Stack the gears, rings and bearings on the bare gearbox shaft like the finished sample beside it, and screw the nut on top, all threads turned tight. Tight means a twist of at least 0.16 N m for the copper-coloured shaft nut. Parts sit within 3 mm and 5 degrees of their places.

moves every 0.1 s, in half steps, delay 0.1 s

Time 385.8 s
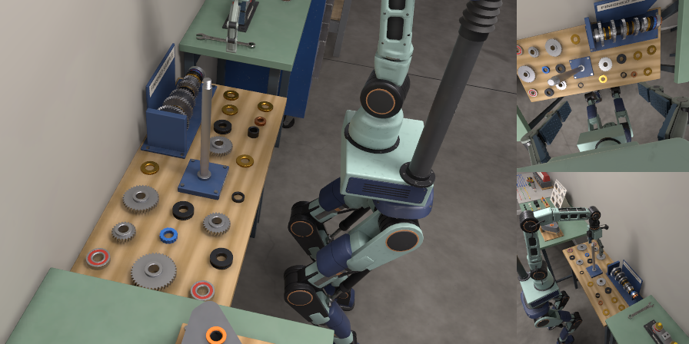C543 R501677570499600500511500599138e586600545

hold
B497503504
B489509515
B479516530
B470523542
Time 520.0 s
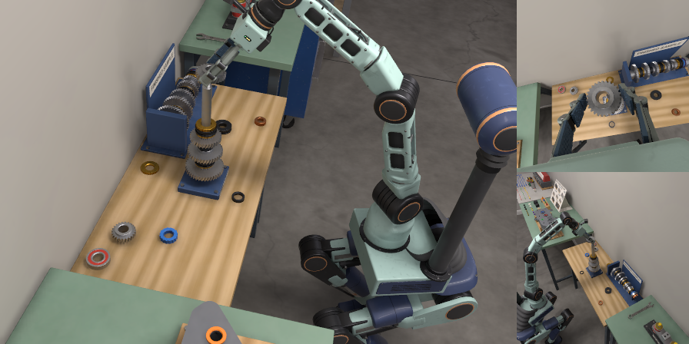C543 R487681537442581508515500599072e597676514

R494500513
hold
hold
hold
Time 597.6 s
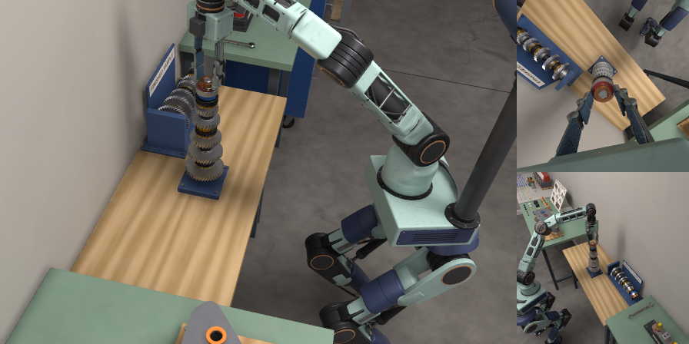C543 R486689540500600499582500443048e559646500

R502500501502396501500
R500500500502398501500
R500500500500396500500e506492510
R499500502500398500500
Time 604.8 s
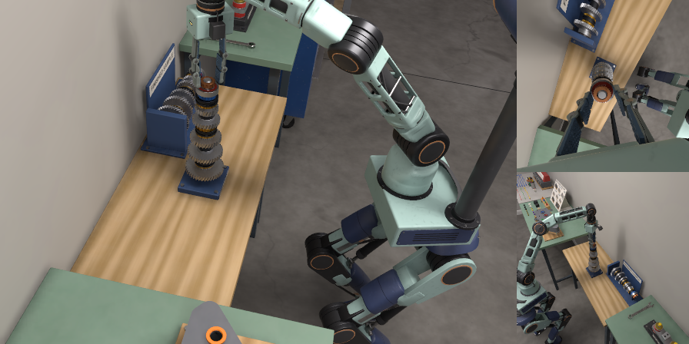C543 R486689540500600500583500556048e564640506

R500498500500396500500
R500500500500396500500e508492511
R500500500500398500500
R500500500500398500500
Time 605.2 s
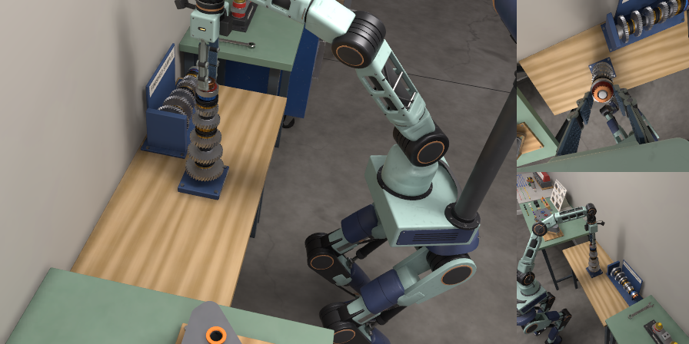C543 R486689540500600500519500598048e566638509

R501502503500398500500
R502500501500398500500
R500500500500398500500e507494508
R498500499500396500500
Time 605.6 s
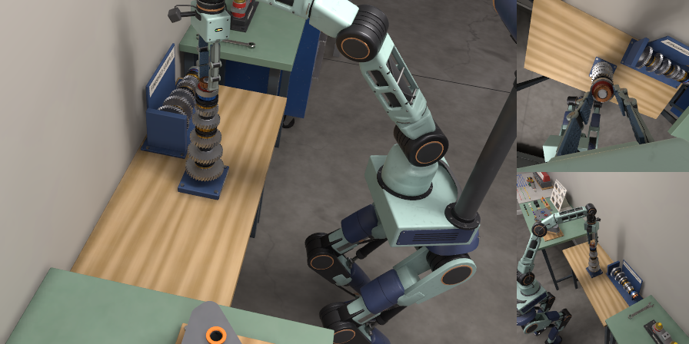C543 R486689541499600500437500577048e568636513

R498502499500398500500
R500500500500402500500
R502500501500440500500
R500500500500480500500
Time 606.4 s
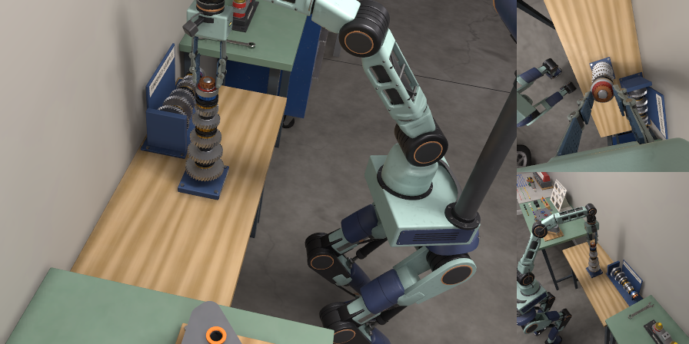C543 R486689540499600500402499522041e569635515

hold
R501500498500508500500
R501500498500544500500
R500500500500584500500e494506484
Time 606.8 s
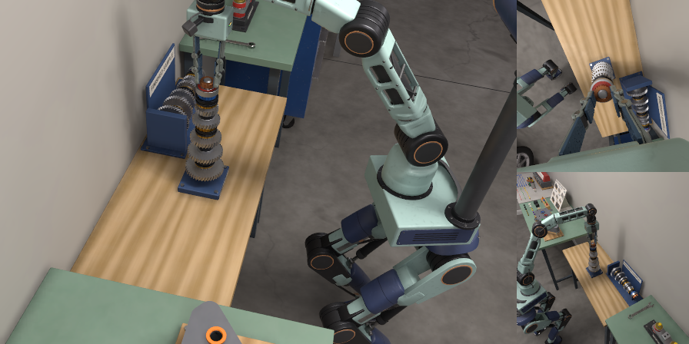C543 R486689540499600500404499528034e569635515

R500500500500602500504
R500500500500600500500
R500498500500602500500
R500498500500604500500
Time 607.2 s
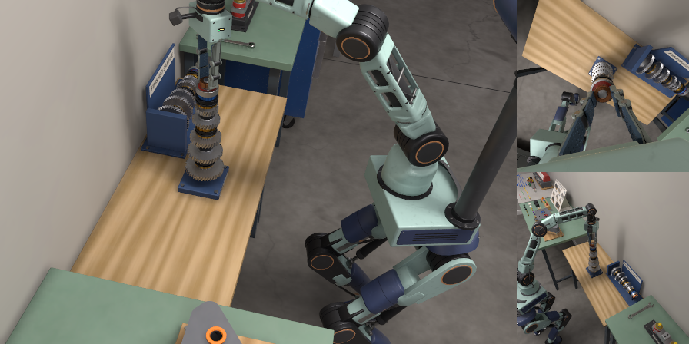C543 R486689540500600500449500586034e568636512

R500498500500604500500e493510483
R500498500500602500500
R500498500500604500500
R499498502500604500500
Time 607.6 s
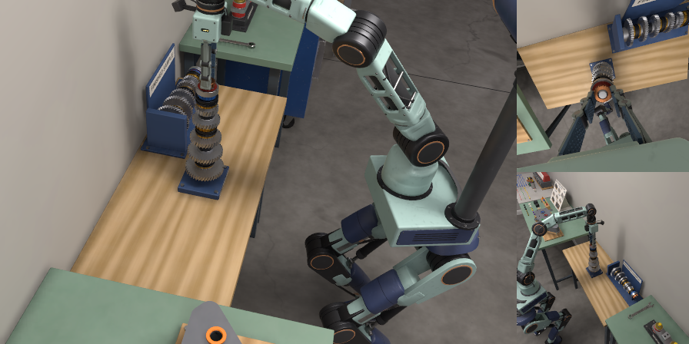C543 R486689540500600500534500594034e566638508

R499498502500604500500
R499496502500602500500e490512484
R499496502500604500500
R501496503500604500500
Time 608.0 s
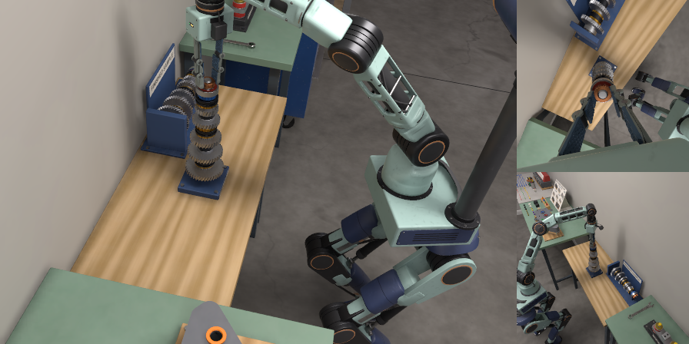C543 R486689540500600499586500550034e564640506

R501496503502602501500
R501496503502602501500
R501496503500604500500e486516487
R501496503500606500500
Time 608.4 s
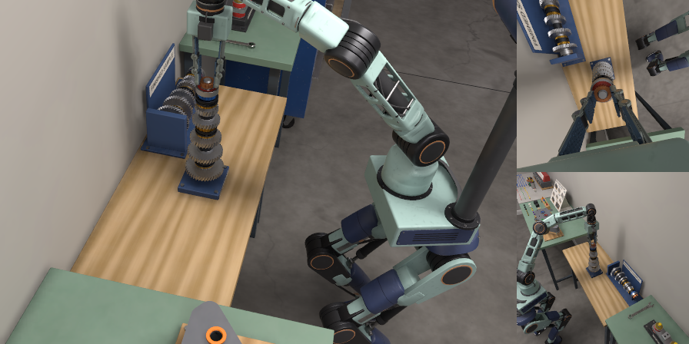C543 R486690540500600499594500465034e562643503

R502494501501602498500
R502494501501602498500
R502494501500604500500
R502494501500602500500e488516488
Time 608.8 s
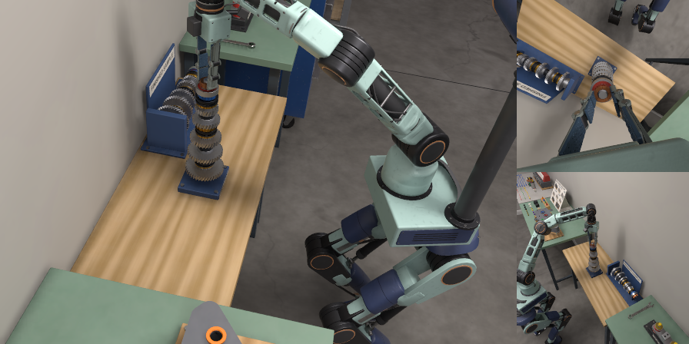C543 R485690540500600499550499413034e560645501

R502494501500604500500
R503494499500598500500
R503494499500560500500
R503494499500520500500
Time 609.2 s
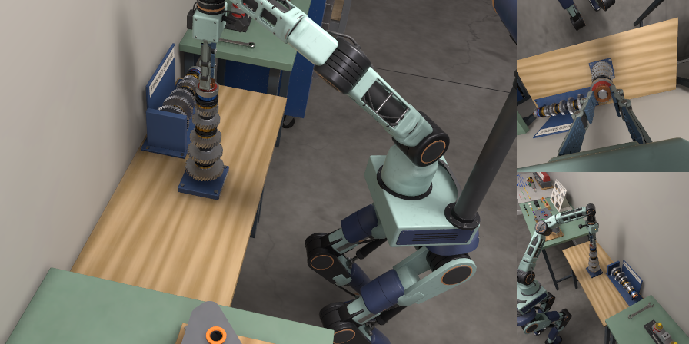C543 R485690541499600499478499402034e558648498

hold
hold
R503494499500498500514
hold
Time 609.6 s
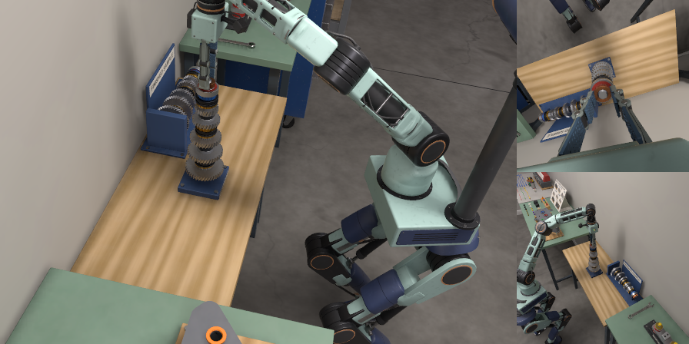C543 R485690541499600499476499403034e558648498

hold
hold
R500502500499494497500
R500502500501458498500
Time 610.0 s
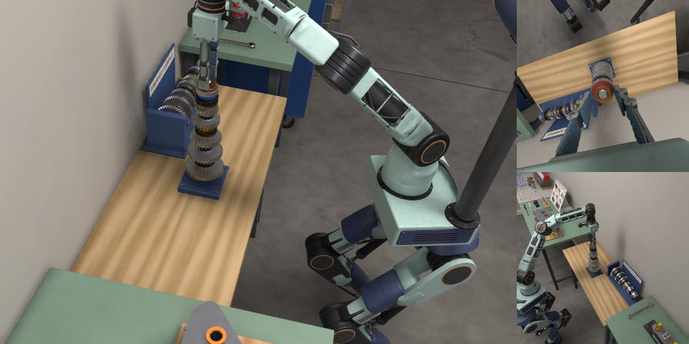C543 R486689540499600499478499403048e558648498

R500502500500418500500e506492505
R501500498500398500500
R499500502500398500500
R500500500500398500500
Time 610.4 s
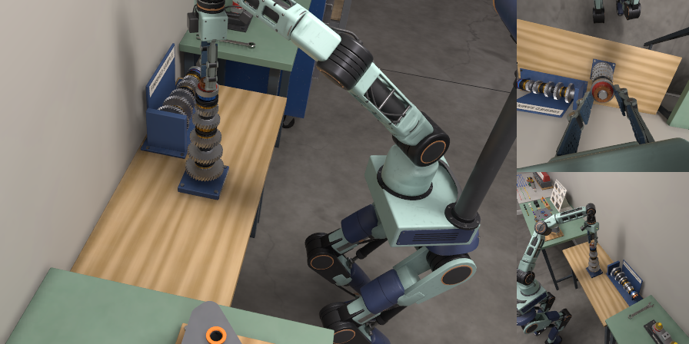C543 R486689540500600499538499407048e559646500

R500500500500398500500e509490509
R500500500500396500500
R499500502500400500500
R500500500499398502500
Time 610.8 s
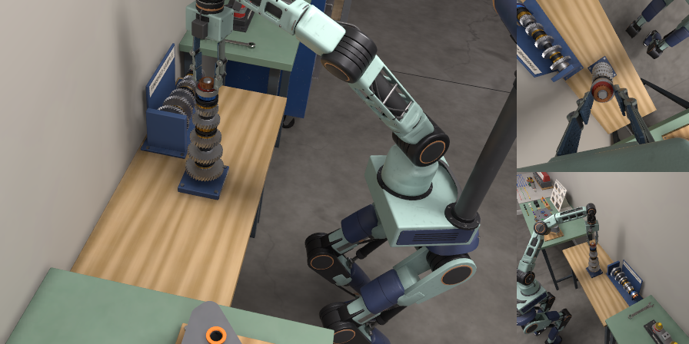C543 R486689540500600499592499460048e561644502

R500500500499394502500e511490510
R500500500502396501500
R500500500500400500500
R502500501500398500500
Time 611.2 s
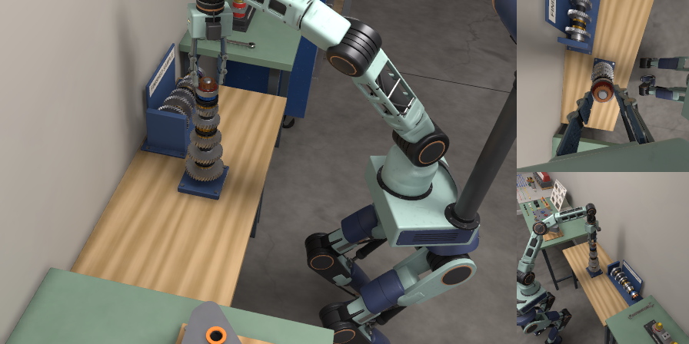C543 R486689540500600500593500537048e564641505

R499500502500396500500
R501500498500396500500
R500500500500396500500e507492508
R500500500502398501500
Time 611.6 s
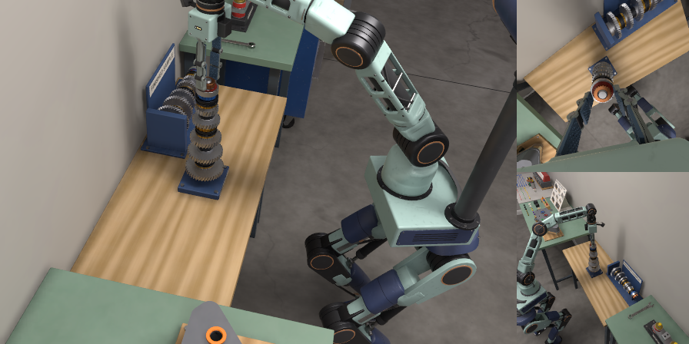C543 R486689540500600500530501595048e566638509

R498502499502396501500
R501500503500398500500
R501500503500398500500
R500500500500396500500
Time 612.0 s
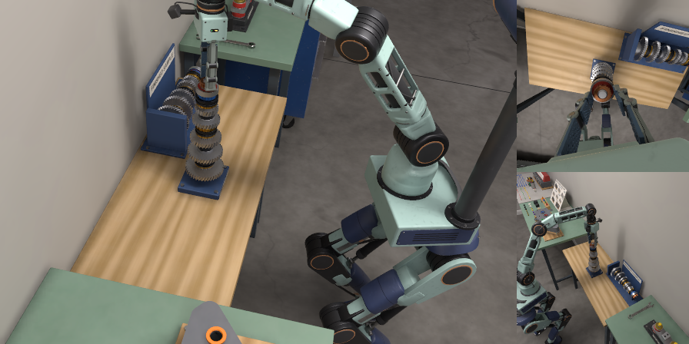C543 R486689541499600500454500589048e568636512

R499500497500396500500e504498511
R500500500500396500500
R500500500500404500500
R502500501500440500500
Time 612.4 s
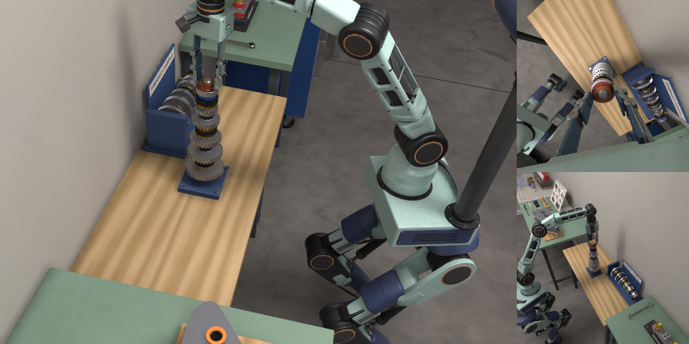C543 R486689540499600500408499540048e569636514

R500500500500480500500
hold
R500500500500500500479
hold
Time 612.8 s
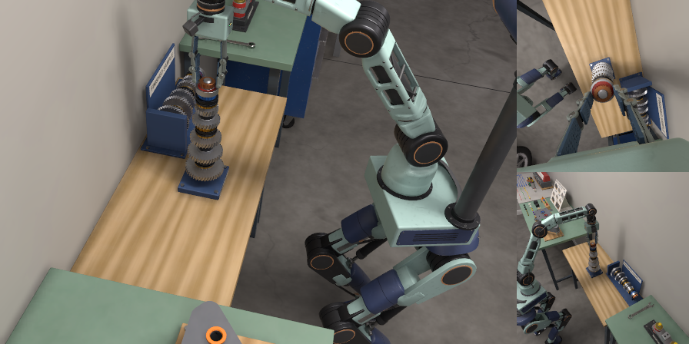C543 R486689540499600500403499523048e569635515

hold
hold
hold
hold
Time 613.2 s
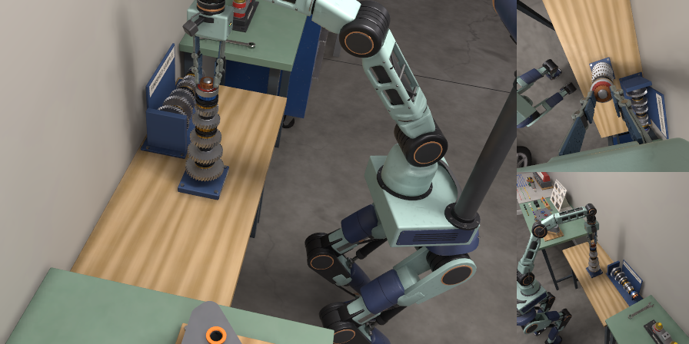C543 R486689540499600500403499523034e569635515

R500500500500508500500
R500500500500544500504
R500500500500584500500
R500500500500602500500
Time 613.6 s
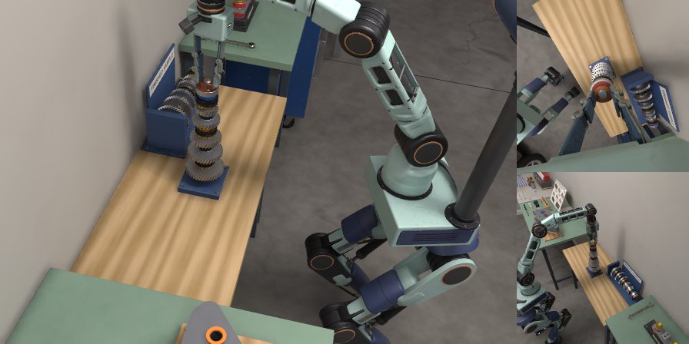C543 R486689540499600500410499544034e569635515

R500500500500604500500e490508480
R500498500500604500500
R500498500500604500500
R500498500500604500500
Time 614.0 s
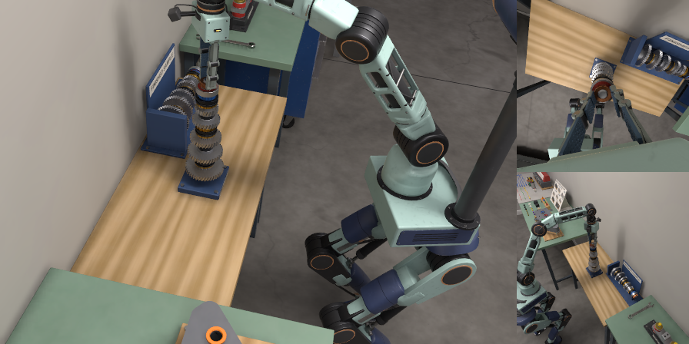C543 R486689540499600500468500595034e568636511

R500498500500602500500
R499498502500606500500
R499498502500602500500e487512485
R499498502500604500500
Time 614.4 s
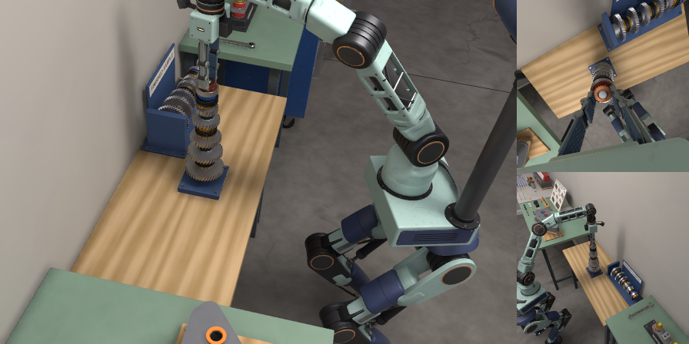C543 R486689540500600500545500589034e566638509

R499498502500604500500
R501496503500602500500
R501496503500602500500e490512484
R501496503500602500500
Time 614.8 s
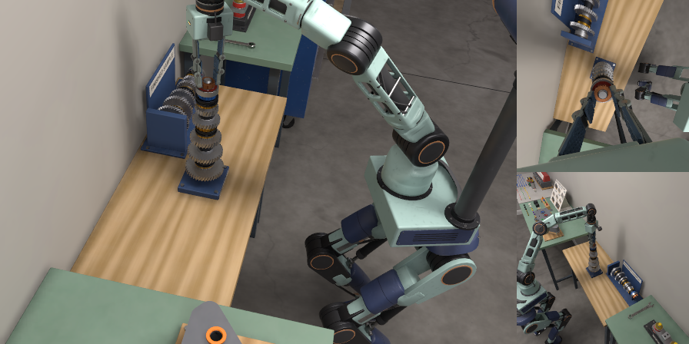C543 R486689540500600499595500531034e564640506

R501496503500604500500
R502496501500604500500
R502496501500604500500
R502496501500604500500e488516488
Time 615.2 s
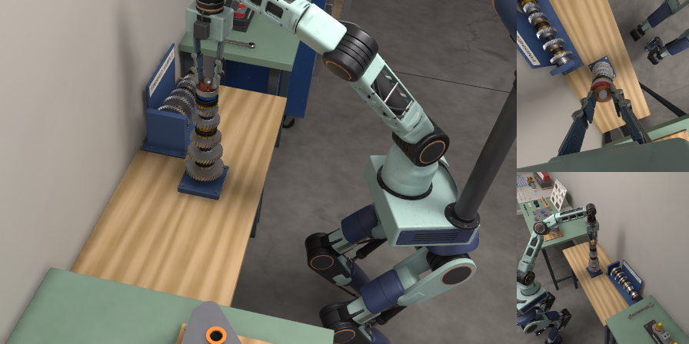C543 R486690540500600499584500445034e561643502

R502494501500594500500
R502494501501560498500
hold
R502494501500506500500
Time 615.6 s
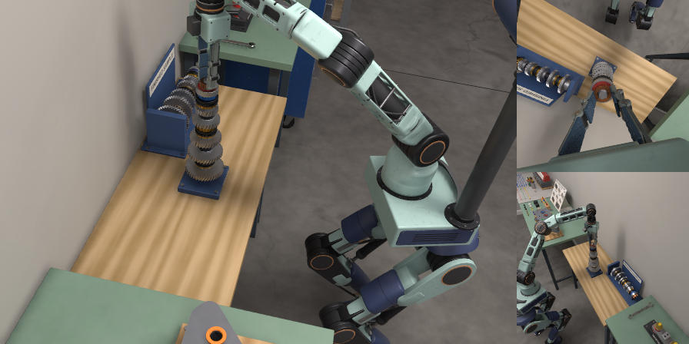C543 R485690540500600499552499415034e560646500

hold
hold
R502494501500500500526
hold
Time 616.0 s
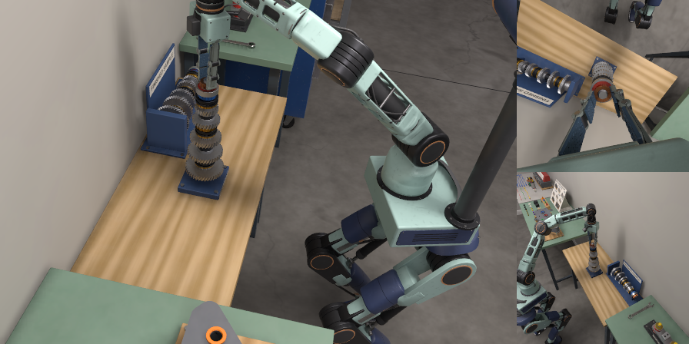C543 R485690540500600499551499414034e560646501

hold
R501502498
hold
hold
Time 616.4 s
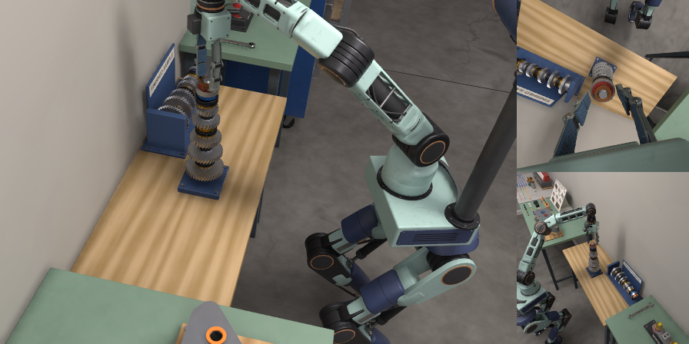C543 R486689540500600499551499414060e560645501

R500498500
R498488499
R498474499
R504460500
R514452498
